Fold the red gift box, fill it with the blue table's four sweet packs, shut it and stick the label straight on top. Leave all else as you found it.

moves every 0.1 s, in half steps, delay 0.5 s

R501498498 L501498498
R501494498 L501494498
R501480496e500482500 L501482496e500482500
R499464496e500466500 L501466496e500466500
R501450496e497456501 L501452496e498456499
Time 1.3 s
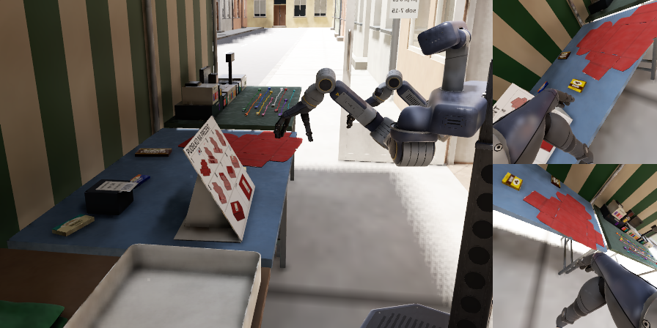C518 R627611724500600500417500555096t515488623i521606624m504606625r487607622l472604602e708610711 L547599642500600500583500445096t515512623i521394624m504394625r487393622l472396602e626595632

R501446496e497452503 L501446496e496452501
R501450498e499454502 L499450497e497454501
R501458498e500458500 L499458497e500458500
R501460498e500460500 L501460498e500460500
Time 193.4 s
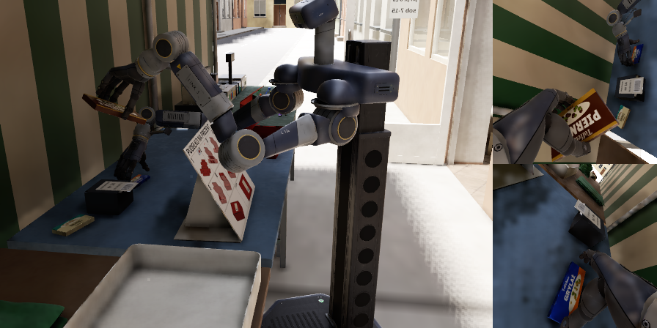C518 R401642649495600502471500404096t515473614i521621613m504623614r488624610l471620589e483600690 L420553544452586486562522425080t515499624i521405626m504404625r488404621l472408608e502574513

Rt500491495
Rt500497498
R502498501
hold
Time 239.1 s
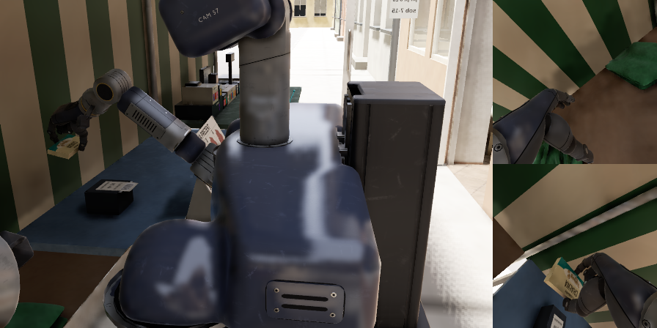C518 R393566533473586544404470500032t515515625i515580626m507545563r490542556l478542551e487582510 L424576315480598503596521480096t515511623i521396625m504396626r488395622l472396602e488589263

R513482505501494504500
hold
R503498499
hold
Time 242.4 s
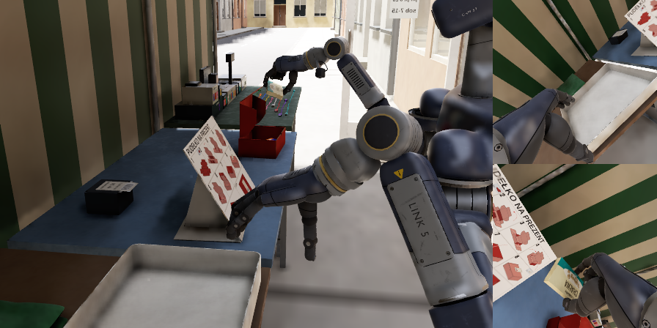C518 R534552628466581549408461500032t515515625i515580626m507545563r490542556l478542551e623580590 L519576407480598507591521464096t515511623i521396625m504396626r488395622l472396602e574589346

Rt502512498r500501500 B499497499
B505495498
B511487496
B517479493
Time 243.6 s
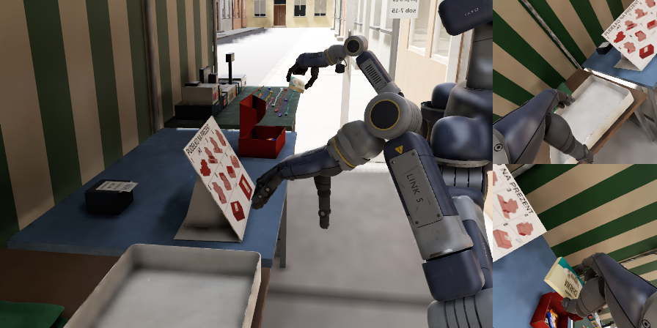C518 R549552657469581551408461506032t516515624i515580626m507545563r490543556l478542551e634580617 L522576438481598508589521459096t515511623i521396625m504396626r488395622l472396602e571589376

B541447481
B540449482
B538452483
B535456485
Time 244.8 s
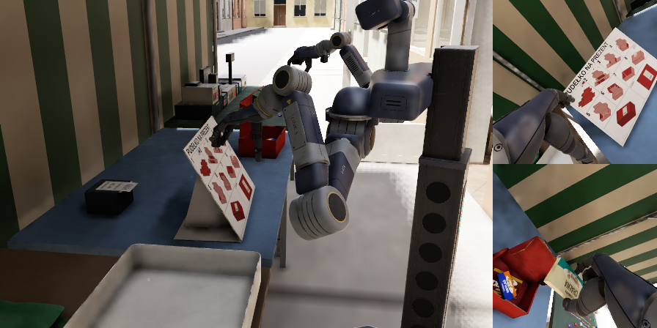C518 R558553743477581554410461519032t515515625i515580626m507545563r490543556l478542551e636580689 L499576531482598510582520446096t515511623i521396625m504395626r488395622l472396602e538589461

hold
hold
R486526504498500495500
R473552503494500492500
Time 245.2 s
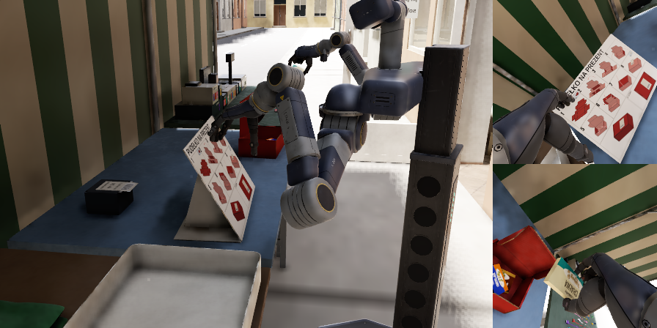C518 R559552750478581555410461520032t515515625i515580626m507545563r490543556l478542551e637579694 L497576538482598511581520445096t515511623i521396625m504396626r488395622l472396602e537589466

R463572502493500489500
R454582503492500487500
R452588504493500485500e473520499
R451592506491500484500e473518499
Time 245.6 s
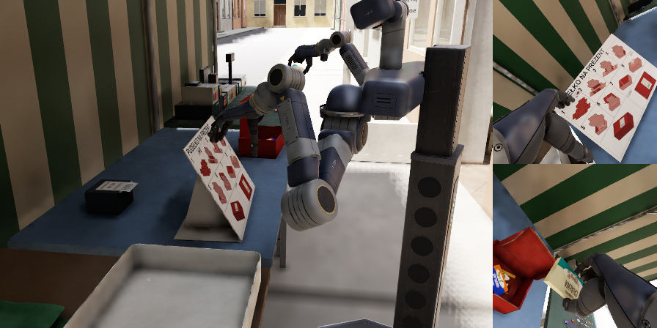C518 R559553750478581555410462520032t515515625i515580626m507545563r490543556l478542551e636580694 L497576538482598511581521445096t515511623i521396625m504395626r488395622l472396602e537589466

R452592504491500484500e466518499
R452590504493500485500e465516498
R452590504492500487500
R454590505490500486500
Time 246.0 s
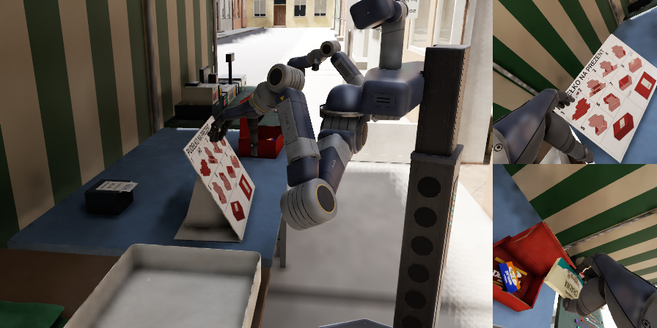C518 R550570751486586550407472522032t515515625i515580626m507545563r490543556l478542551e630585694 L497576538483598511581521445096t515511623i521396625m504395626r488395622l472396602e537589466

R454588505490500486500
R458580506494500487500
R465566503495498490500
R474548501496500492500
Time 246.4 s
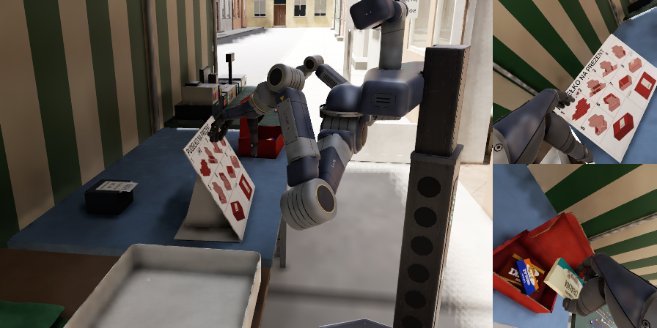C518 R538594752498590543404486524032t515515625i515580626m507545563r490543556l478542551e622589693 L497576538482598511581521445096t515511623i521396625m504395626r488395622l472396602e537589466

R487524500498500495500
hold
hold
Rt502512498
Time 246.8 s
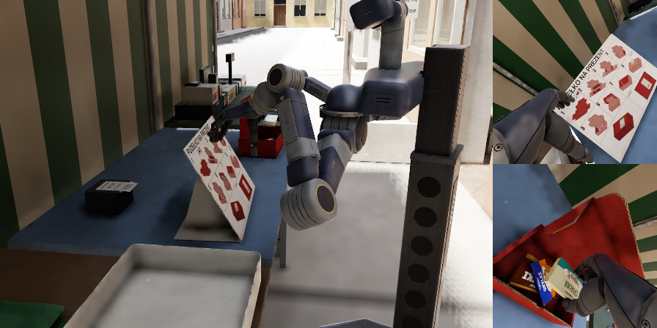C518 R530610754506592538403497524032t515515625i515580626m507545563r490543556l478542551e612591692 L497576538483598511581521445096t515511623i521396625m504396626r488395622l472396602e537589466

R501502498
R491520501
R482538502
R485546501e487512493
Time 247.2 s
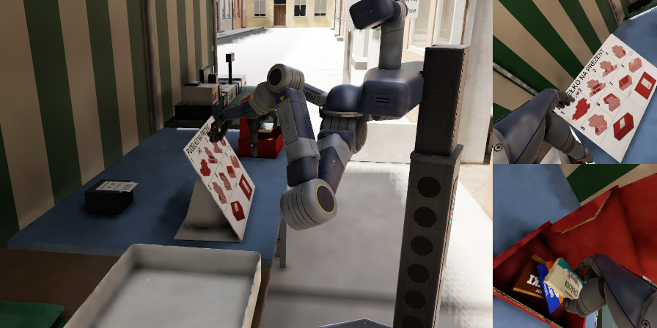C518 R527615754509593536403500524032t515515625i515580626m507545563r490543556l478542551e610591692 L497576538482598511581521445096t515511623i521396625m504395626r488395622l472396602e537589466

R496544501e500514494
R503536499t500511499
R503528499
R503520499
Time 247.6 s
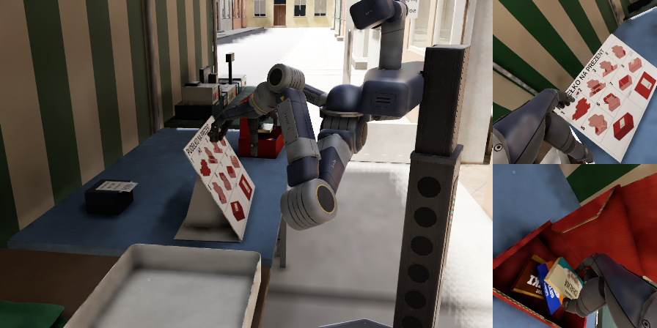C518 R526619754509593536403500524032t516515624i515580626m507545563r490543556l478542551e608592691 L497576538482598511581521445096t515511623i521396625m504395626r488395622l472396602e537589466

R501514498
R503506499
hold
hold
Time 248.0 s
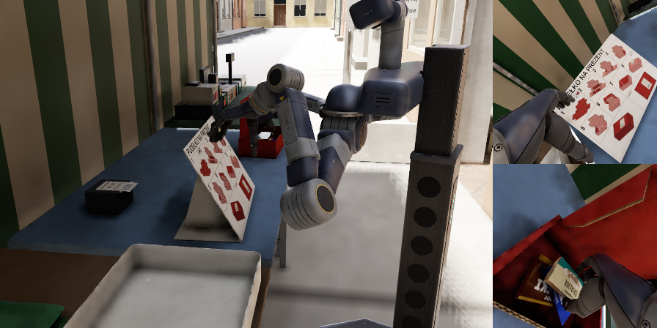C518 R524629754509593536403500524032t516515625i515580626m507545563r490543556l478542551e608595690 L497576538482598511581521445096t515511623i521396625m504396626r488395622l472396602e537589466

hold
Rt500506499i500494499
Rt501500500i501500500
Rt500498500i500501500
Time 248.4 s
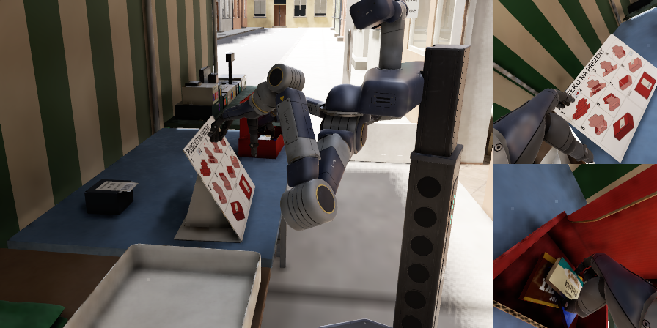C518 R524630754509593536403500524032t515515625i515580626m507545563r490543556l478542551e608596689 L497576538482598511581521445096t515511623i521396625m504396626r488395622l472396602e537589466

Rt500497500i500502500
Rt500496500i500503500
Rt501491500i500508500m500499503r500499502l500499501
Rt501488500m500499506r500500504l501498505
Rt501493500m500500506r500499504l500499504
Rt500498500m500500506r500497504l501498504
Rm500499505r500498504l500499504
R501494498m500499504r500499505l501499504
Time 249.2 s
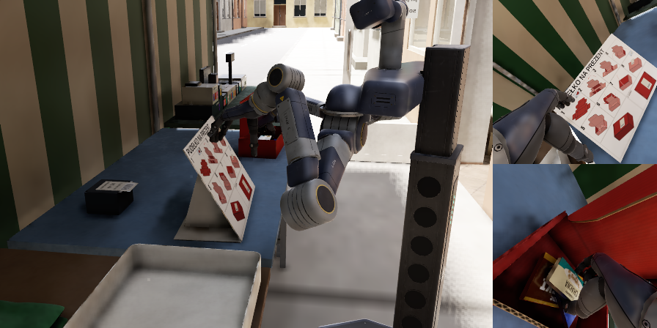C518 R524631754509593536403501524040t515510624i515586626m507545564r490543556l478542551e608597689 L497576538483598511581521445096t515511623i521396625m504396626r488395622l472396602e537589466

R501486498l500500502
R500476500l500500502
R500468500l500500501
R503460499
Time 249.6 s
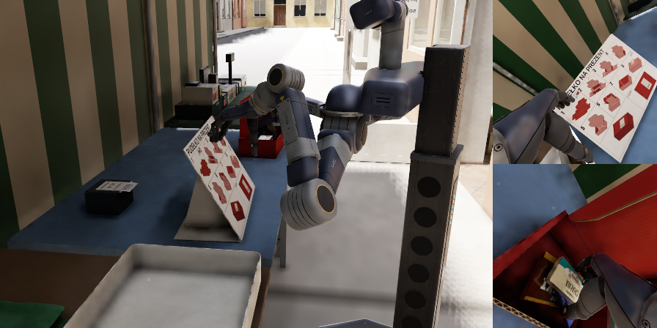C518 R524631754509593536403500524048t515503625i515590625m507544572r490540563l478539557e608597689 L497576538483598511581521445096t515511623i521396625m504396626r488395622l472396602e537589466

R505448498
R517442495
R532448492
R532462492
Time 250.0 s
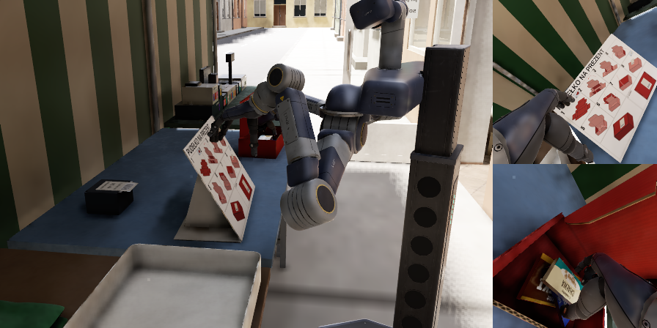C518 R524626755509593536403500524048t515503625i515590625m506543574r490540566l478539560e608595690 L497576538483598511581521445096t515511623i521396625m504395626r488395622l472396602e537589466

R517482495e515490505
Re506494502
hold
hold
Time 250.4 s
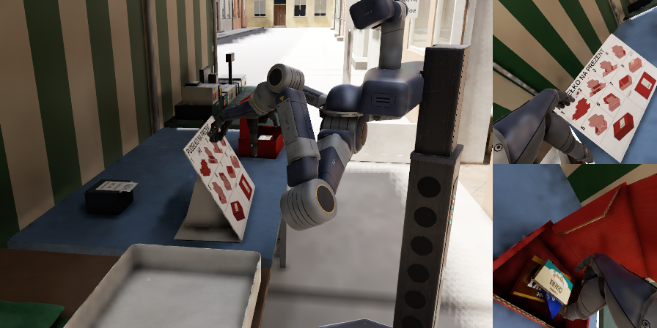C518 R528614753509593536403500524048t515503625i515590625m506543574r490540566l478539560e610591692 L497576538483598511581521445096t515511623i521396625m504396626r488395622l472396602e537589466

hold
hold
Rt500499500i500502500m499500505r500500501
Rt500494500i502508500m499502520r500499514l501499504
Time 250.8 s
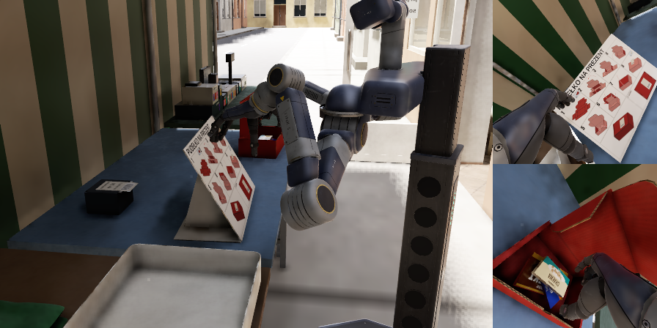C518 R529613753509593536403500524048t515503625i515590625m506543574r490540566l478539560e612590692 L497576538483598511581521445096t515511623i521396625m504395626r488395622l472396602e537589466

Rt500488499i504509500m498523541r498510539l501501526
Rt500487499i505509500m498555544r497541552l497524546
Ri504507499m499552527r496566537l492560537
Rt500496499i502505499m500536508r500549514l493561514
R503498499m500516499r501524500l497534497
Ri500503499m500508499r501509498l500511495
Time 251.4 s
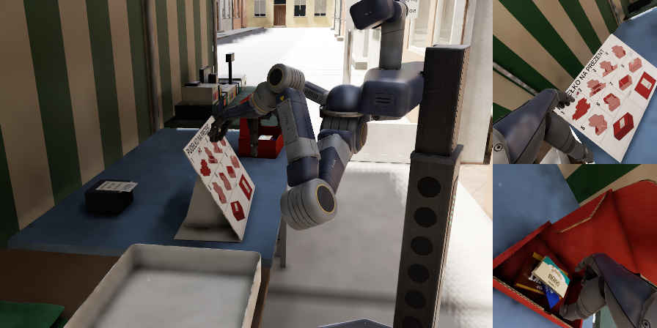C518 R529613753509593536403500524060t515497624i517597626m505548599r490539585l480536569e612590692 L497576538483598511581521445096t515511623i521396625m504395626r488395622l472396602e537589466

Rr500506499l500506497
hold
R504498495t500505501i500496501m500495500r500496500l500500501 Lt500492501i500506501m500504500r500504500l500503502
R512498477t500508502i500498500m500499500 Lt500485501i500514501m500511500r500512500l501509505
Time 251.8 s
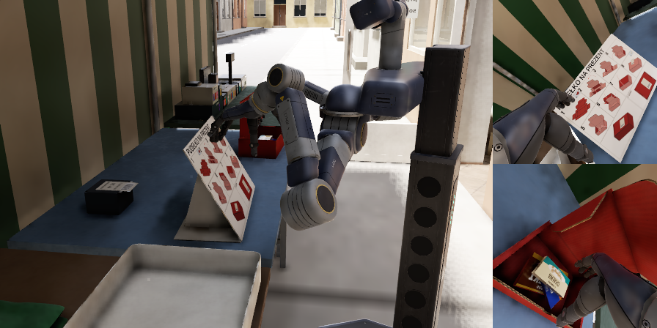C518 R529613753509593536403500524096t515488623i521604625m504603626r488601623l472599605e612590692 L497576538483598511581521445096t515511623i521396625m504395626r488395622l472396602e537589466

R522500455t500512503i500496502m500497501l500497502 Li500513500m500511500r500512500
R532500433t500500501i500499500m500498500l500498501 Lt500495500i500503500m500510500r500505500l501508504
R539498420l500499500 Lt500498500i500502500m500505500r500504500l500502501
R541498419 Li500501500l500503501
